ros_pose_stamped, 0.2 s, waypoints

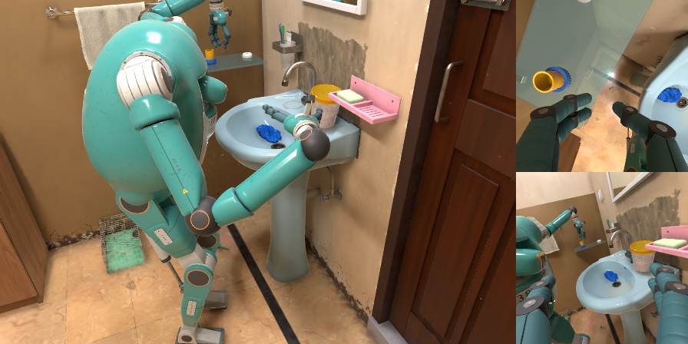R 387 -102 1023, -13 99 -7, 97 11 -21, 126, tips 0 -75 146, 12 74 147, -12 74 147. L 121 648 1042, 2 10 -100, 74 -67 -5, 28, tips 0 23 146, 12 -22 147, -12 -22 147. Base. Camera 312 -1078 1434, -3 85 -53, 100 1 -4
right_pose: {position: {x: 0.3869, y: -0.1017, z: 1.0231}, orientation: {x: -0.540, y: -0.494, z: -0.393, w: 0.557}}
right_gripper: {position: 0.1261}
right_thumb: {thumb_x: 0.0000, thumb_y: -0.0749, thumb_z: 0.1456}
right_index: {index_x: 0.0115, index_y: 0.0736, index_z: 0.1467}
right_middle: {middle_x: -0.0115, middle_y: 0.0736, middle_z: 0.1467}
left_pose: {position: {x: 0.1209, y: 0.6480, z: 1.0417}, orientation: {x: -0.912, y: -0.407, z: -0.030, w: 0.040}}
left_gripper: {position: 0.0280}
left_thumb: {thumb_x: 0.0000, thumb_y: 0.0232, thumb_z: 0.1457}
left_index: {index_x: 0.0115, index_y: -0.0220, index_z: 0.1465}
left_middle: {middle_x: -0.0115, middle_y: -0.0219, middle_z: 0.1466}
base: {forward: 0.0000, left: 0.0000, turn_left: 0.000}

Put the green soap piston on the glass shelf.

right_pose: {position: {x: 0.3870, y: -0.1016, z: 1.0230}, orientation: {x: -0.540, y: -0.494, z: -0.393, w: 0.557}}
left_pose: {position: {x: 0.1534, y: 0.6061, z: 1.0276}, orientation: {x: -0.937, y: -0.347, z: -0.034, w: 0.026}}
left_gripper: {position: 0.0297}
left_thumb: {thumb_x: 0.0000, thumb_y: 0.0236, thumb_z: 0.1457}
left_index: {index_x: 0.0115, index_y: -0.0235, index_z: 0.1466}
left_middle: {middle_x: -0.0115, middle_y: -0.0234, middle_z: 0.1466}
base: {forward: -0.0001, left: -0.0001, turn_left: 0.000}
